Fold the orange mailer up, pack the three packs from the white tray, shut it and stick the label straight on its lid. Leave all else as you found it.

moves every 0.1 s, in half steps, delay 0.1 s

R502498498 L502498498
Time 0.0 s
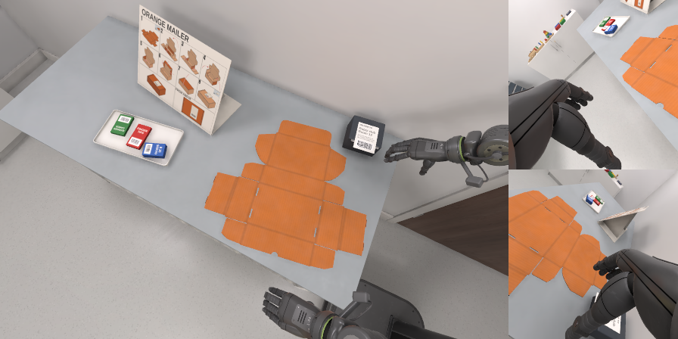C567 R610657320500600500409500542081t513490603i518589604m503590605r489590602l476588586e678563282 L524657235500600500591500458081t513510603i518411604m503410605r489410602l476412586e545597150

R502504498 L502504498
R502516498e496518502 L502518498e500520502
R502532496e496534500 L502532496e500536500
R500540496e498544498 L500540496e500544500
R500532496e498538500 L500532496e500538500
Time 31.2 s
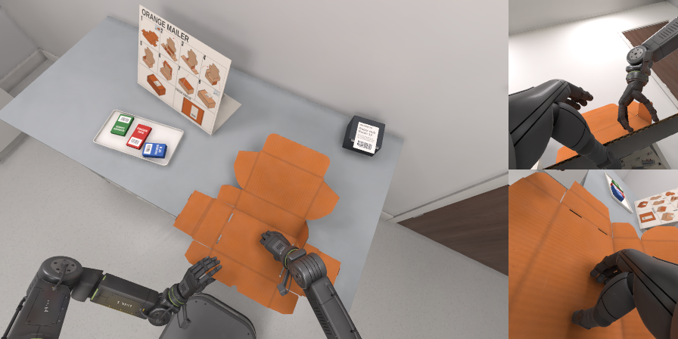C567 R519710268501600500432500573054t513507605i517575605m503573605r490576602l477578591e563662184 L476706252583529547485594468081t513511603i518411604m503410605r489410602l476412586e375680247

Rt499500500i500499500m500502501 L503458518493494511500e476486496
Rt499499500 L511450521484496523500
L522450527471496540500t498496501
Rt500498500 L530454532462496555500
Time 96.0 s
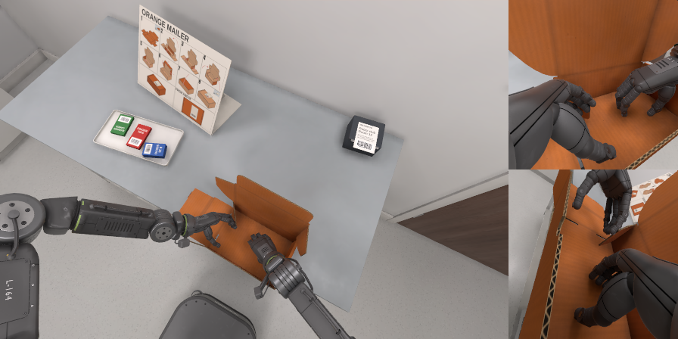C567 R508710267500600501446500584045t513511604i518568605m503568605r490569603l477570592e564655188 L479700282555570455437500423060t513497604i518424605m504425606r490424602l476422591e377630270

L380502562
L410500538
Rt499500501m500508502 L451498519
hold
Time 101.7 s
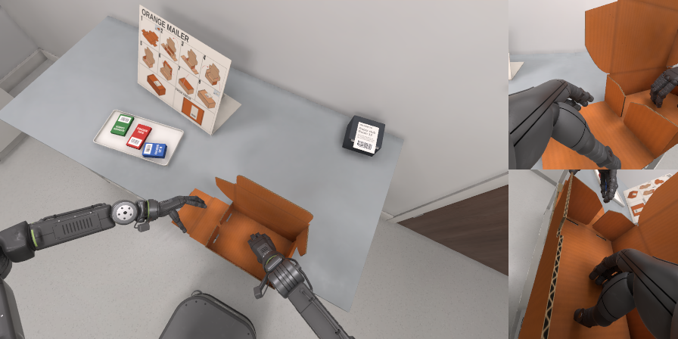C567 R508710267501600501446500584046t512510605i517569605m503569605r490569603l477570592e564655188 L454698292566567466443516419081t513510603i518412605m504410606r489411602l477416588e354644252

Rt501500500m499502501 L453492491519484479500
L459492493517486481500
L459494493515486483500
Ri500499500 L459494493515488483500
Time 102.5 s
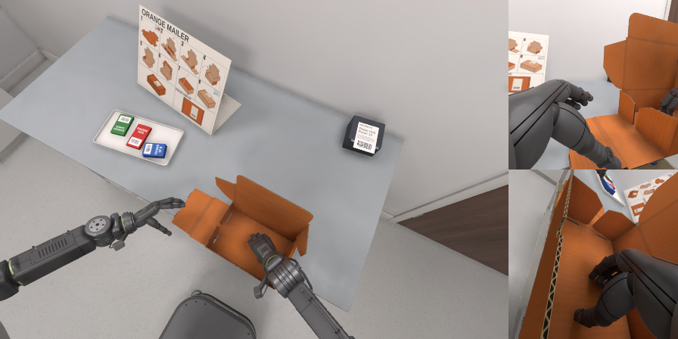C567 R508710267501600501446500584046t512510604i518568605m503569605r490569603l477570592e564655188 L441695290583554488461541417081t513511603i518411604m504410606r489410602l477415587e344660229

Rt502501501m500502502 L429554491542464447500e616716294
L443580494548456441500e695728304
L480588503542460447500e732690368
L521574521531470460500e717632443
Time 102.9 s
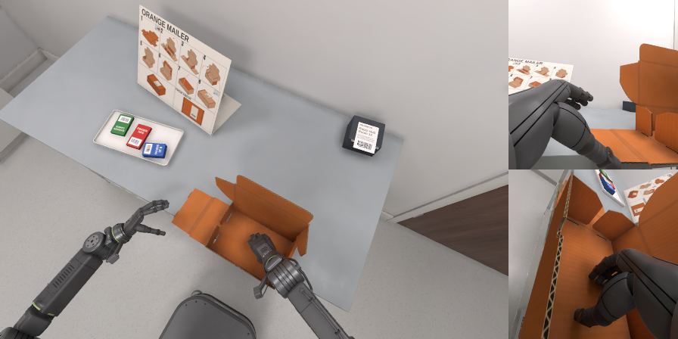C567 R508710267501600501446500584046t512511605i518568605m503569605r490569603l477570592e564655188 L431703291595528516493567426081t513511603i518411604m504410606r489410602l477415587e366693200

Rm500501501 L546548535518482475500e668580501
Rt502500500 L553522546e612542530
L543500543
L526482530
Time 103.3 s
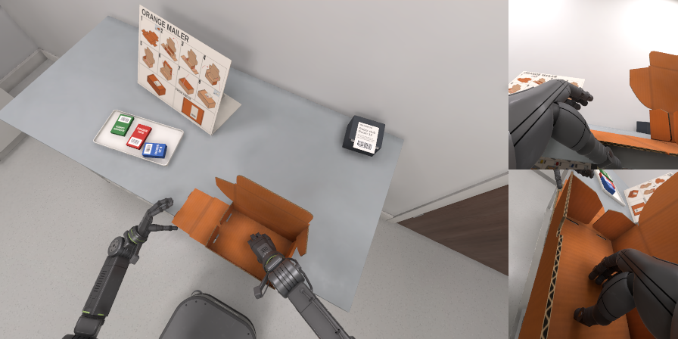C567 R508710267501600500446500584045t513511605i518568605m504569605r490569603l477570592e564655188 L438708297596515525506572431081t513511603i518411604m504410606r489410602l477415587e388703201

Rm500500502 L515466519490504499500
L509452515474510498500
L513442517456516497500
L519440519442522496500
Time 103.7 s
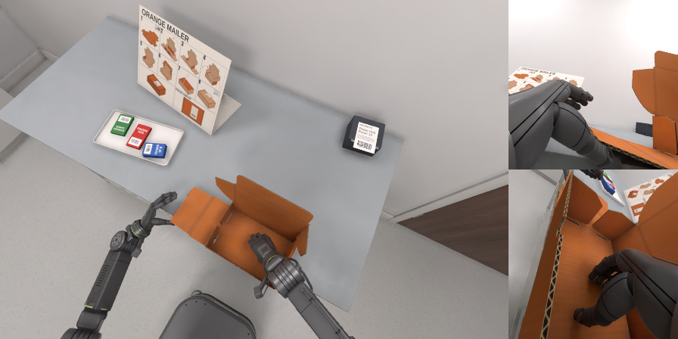C567 R508710267501600501446500584045t513510605i518568605m504569605r490569603l477570592e564655188 L440702300597517519503565424081t513511603i518411604m504410606r489410602l477415587e383701204

Ri499500500 L529442516431526495500e371426575
Rm499500501 L539446511425528495500
L550456503423528495500
Rm499499501 L562470492425526495500e417400604
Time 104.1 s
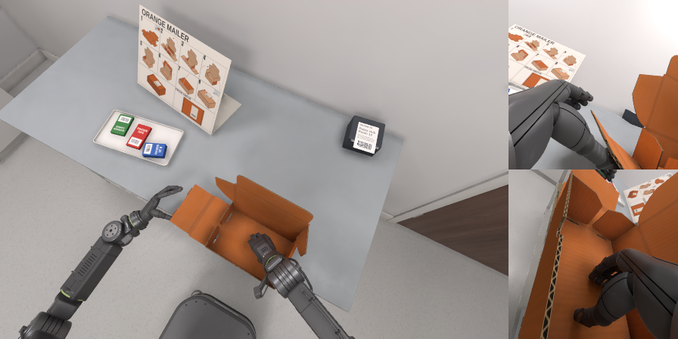C567 R508710267501600501446500584045t512510604i517567605m503569605r490569603l477570592e564655188 L446693301598518497492532406081t511512603i518411604m504410606r489410602l477415587e364689218

Ri500501501 L577488481438524498500t502498501e454422593
L594504472460520501500e493458577
L602518463480520505500t501494502i500505501m500505500r500505500l500502501
L601526459492522507500
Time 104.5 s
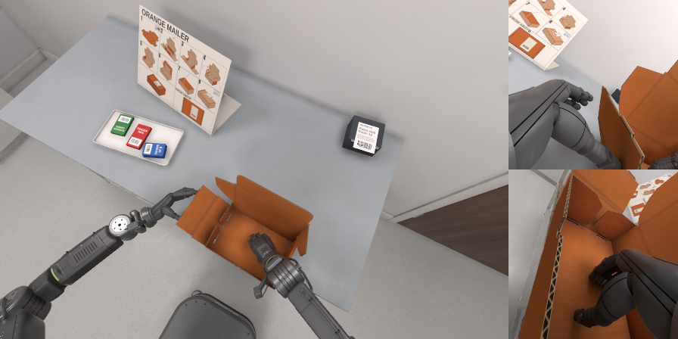C567 R508710267500600501446499584045t512510605i517567606m503568605r490569603l477570592e564655188 L459692297597514481480506402081t512510603i517412605m504411606r490411602l477415587e360680231

Rt502501500 L589526458498524506500t501490501i500506500m500510499r500510500l500505503
L576522463498522506500t501495501i500505500m500504500r500504500
Ri501502500 L554510468518518503500t501496500i500505500m500504500r500504500l500504502
Rt502502500 L535492478554510494500t500497500i500506500m500505500r500504500
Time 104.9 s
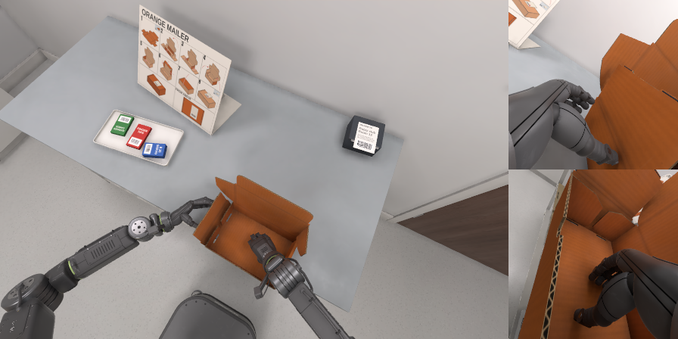C567 R508710267500600501446499584045t512510604i517567606m503568605r490569603l477570592e564655188 L471696291594517469468505405071t513502605i517420605m504418605r490418602l477420590e365681236

Rm500499501 L517480483587506488500e577592421
Ri501503500 L509474489607504485500t499497500m500505500r500504500e593594418
L509474489615508488500t499496500
L513474489620514492500t500495500i500503500r500502500
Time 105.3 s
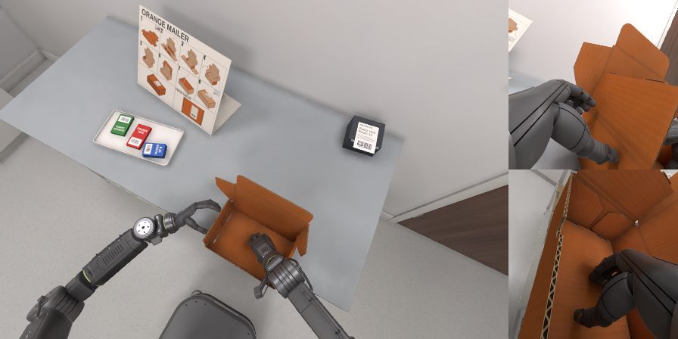C567 R508710267500600501446499584045t513510604i517567605m503569605r490569603l477570592e564655188 L473692288594525475465552422063t513500605i517424605m504424605r490423602l477422591e377694226

L515478489610522497500t501482500i500510500m500504499
L515484489592528502500t502469497i500516499m500508499
L515490489573532507500t500501500i500497500m500499500
L517492489561534510500i501491500
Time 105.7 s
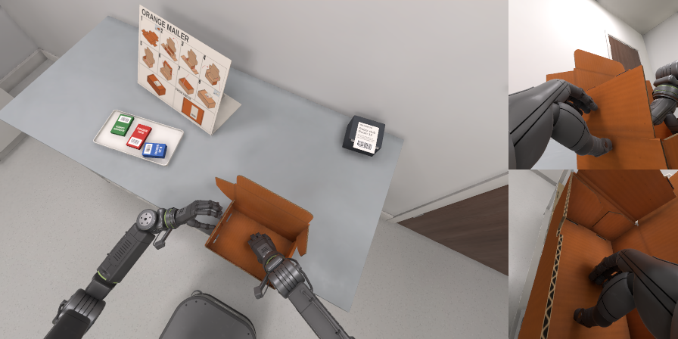C567 R508710267501600501446499584046t513510604i518567605m504568605r490569603l477570592e564655188 L475690287591536479458583464038t512483604i517435605m504430605r490424602l477422591e387697228

Ri501504500 L515494491549530511500t501518499i501486500
Rt502503501 Lt501513499i501490500
Lt501504500
L502500498t500499500i501497500
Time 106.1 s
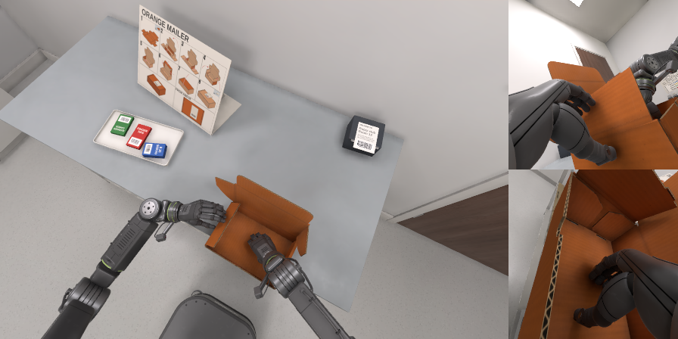C567 R508710267501600501446500584047t513510605i518570605m504569605r490569603l477570592e564655188 L476689286586545476452587488066t513501604i517420605m504424605r490424602l477422591e389695234

Ri500501500 Li501500500
Ri499500500 Lt500497500i501501500
Ri499499500 L504500498504504502500i501502500
Rt501503500m499499501 L506496496517522511500i501503500e501476542
Rt501509499i500495500m500497500 L508494495534542522500i501504500e499450580
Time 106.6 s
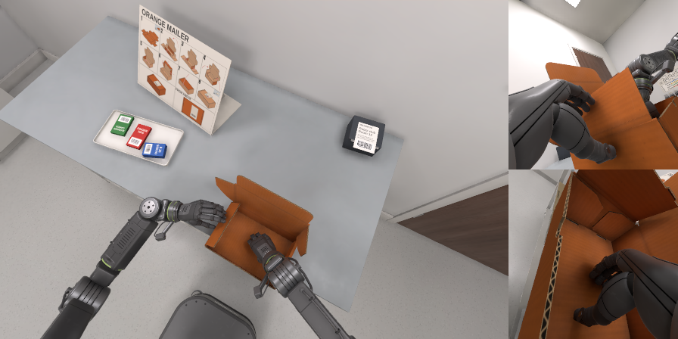C567 R508710267501600500446500584047t513510605i518571605m503569605r490569603l477570592e564655188 L476689285585546475450586491062t513497604i518420605m504424605r490424602l477422591e389694236

Rt501515498i500492500m500496500 L508492493546560529500i501505500e498420612
Rt501518497i500490499m500495499 L506492494550564535500i501504500e498404620
Rt501517497 L508498493543548539500i500503500e493406599
Rt501512499i500491500m500496500 L513506491535528544500i499501500e487418573
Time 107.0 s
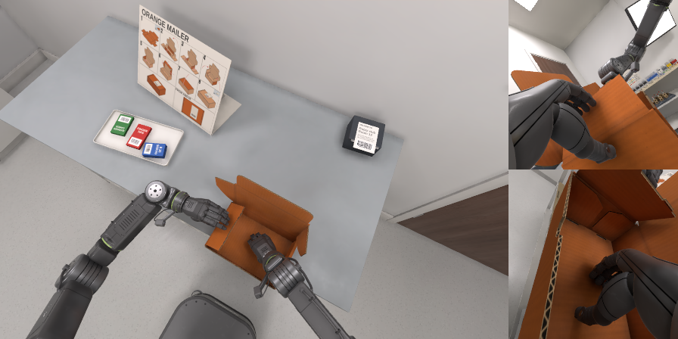C567 R508710267501600500446500584039t513516604i518570605m503565604r490569603l477570592e564655188 L477689284566566465440575529060t513497604i519425605m503424605r490424602l477422591e389681253

Rt501505500i500492500m500500501 L517514489529512544500i499500500e484432553
Rt500497501i500494501m500502501 L519518487525504544500t500497500i499502500m500503500r500502500l500502501e489446541
Rt500494501i500496500 L519520487525500544500t500492500i500506500m500503500
Rt500493501m500503500 L521524489523500543500t501481499i500511500m500506500r500505500l500505501
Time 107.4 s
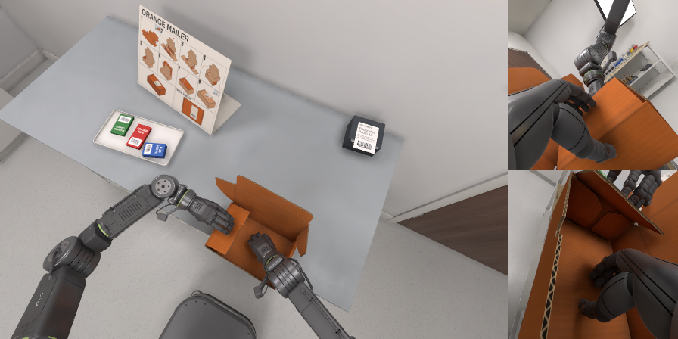C567 R508710267500600501446499584032t513522603i518569605m503564605r490569603l477570592e564655187 L479692283547584473427554542056t513495604i518427605m503424605r490425602l477424591e387672260

Rt500492501i500497500 L519528491523500539500t502468494i500518498m500510499
Rt500491501 L516532493520500535500t503465490i500521497m500512498r500507500l500507500
L514536493518500531500t502473494i499514498m500507499
Rt500493501i500501501m500502501 L514540493514500527500t501481496i500509499m500506500r500509500l500508500
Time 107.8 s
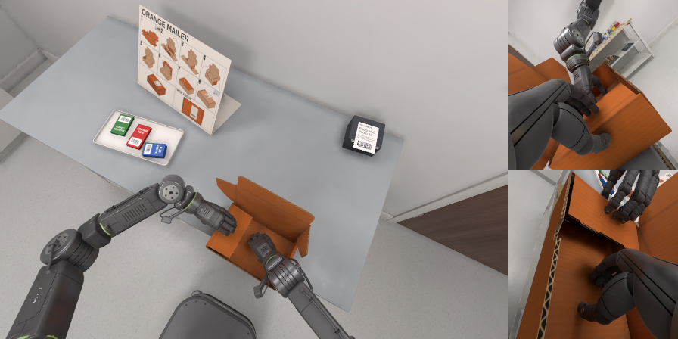C567 R508710267501600501446500584036t512517603i517564604m503566604r490569603l477570592e564655188 L479696282528595484418533547027t514478602i518441604m503436603r490432602l477431592e388668263

L510542493511500521500t500488498i500505500m500502501
L504546498509502515500
L498544502507506512500t501489497
L490540505507510510500t501483495i499511498m500506499r500505500l500505500e508494505
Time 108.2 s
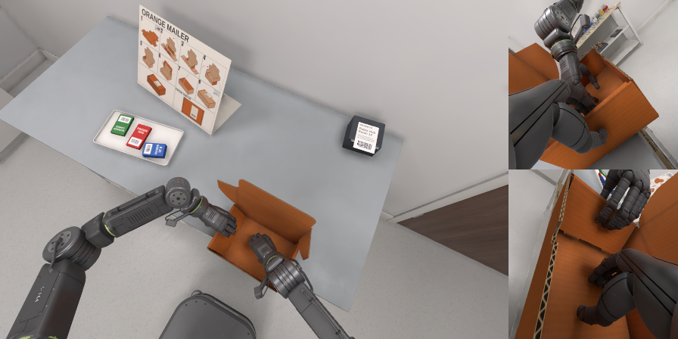C567 R509710267500600501446500584037t512515604i517563605m503566605r490569603l477570592e564655188 L480702282518598490415521549023t513475602i518442605m503438604r490438602l477436592e390668264

L490530505505510508500t502483495i499513497m500507499r500506500l500506500e506492506
L490522505t501484496i499513497m500507499r500506500l500506500e500492504
L490520505t502486496i500518495m500506499r500505499l500504500
Rt501496501 L488520507t502484494i500516496r500506498
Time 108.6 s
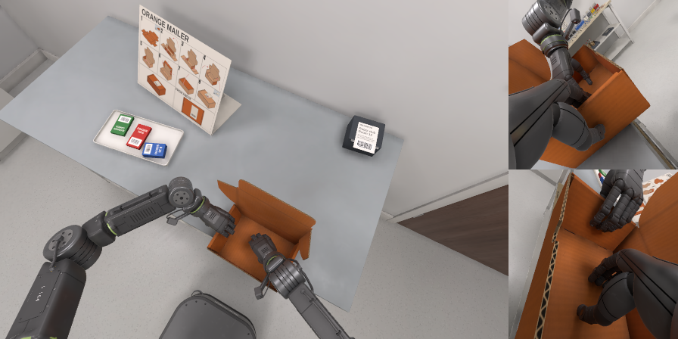C567 R509710267500600501446499584037t512516603i517564605m503567605r490569603l477570592e564655188 L479703283515598491417518553016t514470602i517441605m503440605r489441603l477443592e391666265

L488520507t502483493i500517495
L488518507t502482492i500519495m501508498l500502499
Lt502481492i500520494m501509498
L490516505
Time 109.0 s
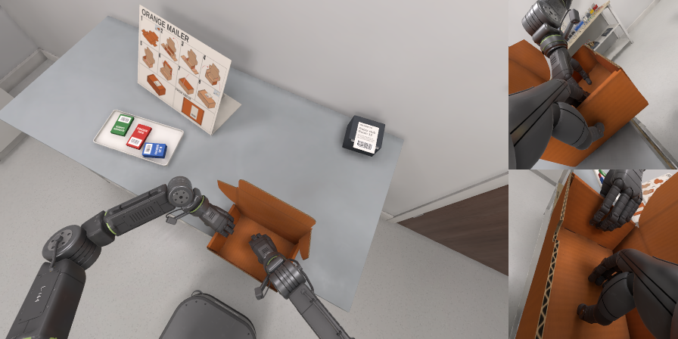C567 R509710266500600501446499584037t512517604i517564605m504568605r490569603l477570592e564655188 L478703283515598491417518554015t514467601i518440605m503440605r489441603l477443591e390666265

L490514505t502480490i499522493m500510497r501506498
hold
L490512505t503479489i499523493m500511497
Lt503478489i499524493
L488510505t503477488i499524492
hold
L488510507t503476486i499526491m501513496
L490508505t503475485
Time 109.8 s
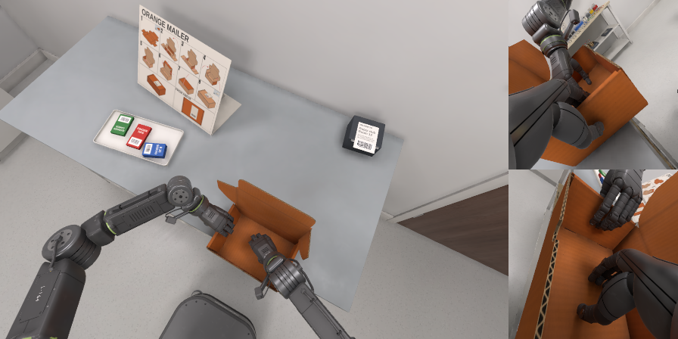C567 R508710267500600501446499584037t512517604i517564605m504568605r490569603l477570592e564655188 L477703284515598491417518554014t514467601i517439606m503439605r489440602l477443591e390665265

hold
L492506507t504473484i502527491
hold
hold
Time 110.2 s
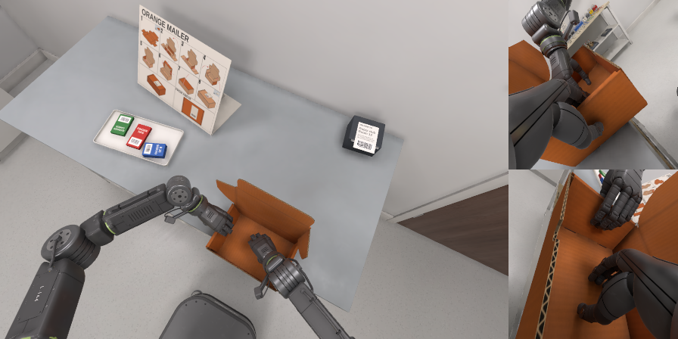C567 R508710267500600501446499584037t512517604i518565605m504568605r490569603l477570592e564655188 L477703284515598491417517554014t514466601i518439606m503439605r489440602l476443591e390665265

hold
hold
L492506503t503473483i498528489m500514495
L492504503
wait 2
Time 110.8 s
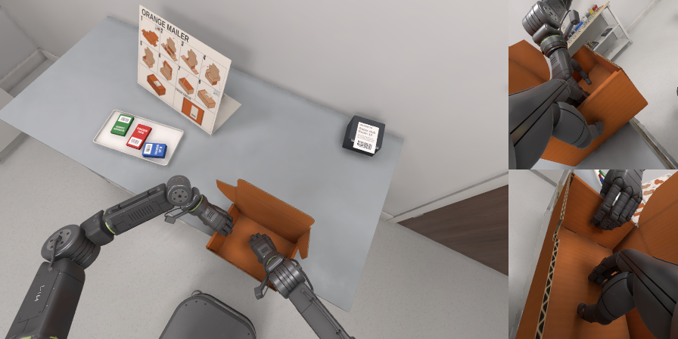C567 R508710267500600501446499584037t512518604i518565605m504568605r490569603l477570592e564655188 L477703284515598491417517554014t513466601i514439605m503440605r489440602l476443591e390665265

hold
hold
L494504506
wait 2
L496512504t503479488i502523493m501510497r500505499l501502500
L496520504t501492497i501508499m500504499r500502500l500501500
L498528504t500501500i500499500m500499500r500499500l500499500
L500534502
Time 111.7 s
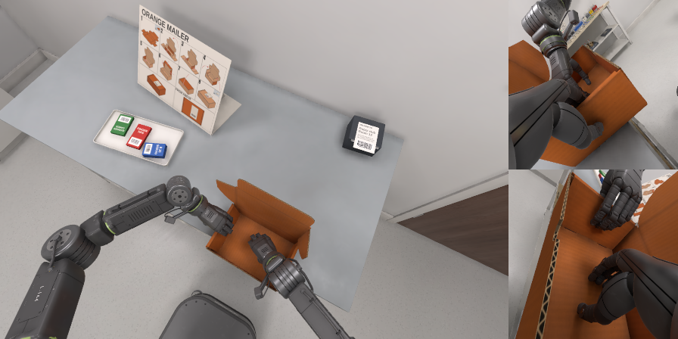C567 R508710267500600501446499584037t512518604i517565605m504568605r490569603l477570592e564655188 L477703284515598491418518554016t513467601i515438606m502438605r489439603l476442592e390666265

L500534502
Lt500502501i503505499m501503499l501501500
L496512502t502485495i503515497m501508498r501504499l501502500
L496506502t504471485i502523494m501512497r501506498l501503500
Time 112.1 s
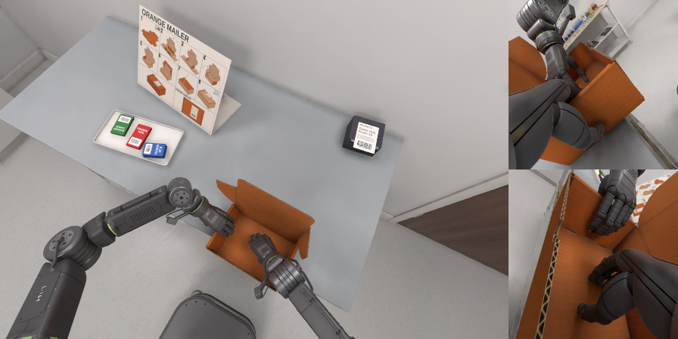C567 R508710267500600501446499584037t512517604i517565605m504568605r490569603l477570592e564655188 L477706284515598491417517554020t513469602i516436605m503436605r489437603l476440592e390667264

L494504504t505467479i501526492m501514496r501507498
L494502504t505468480
L492500505r500506499
L494498502r500506499l500504500
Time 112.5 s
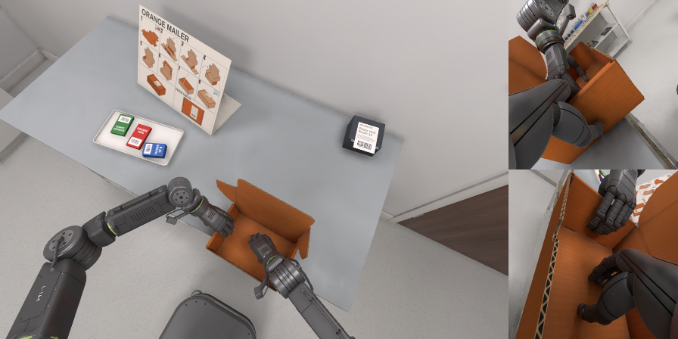C567 R508710267500600501446499584037t512517604i517565605m504568605r490569603l477570592e564655188 L477706284515599491417517554013t514465601i517439605m504439604r490439602l477441592e390667265

Lt505470480i500523493m500512497l500504500
L498496500r500505499l500504500
Lt505472481m500508498l500505499
hold
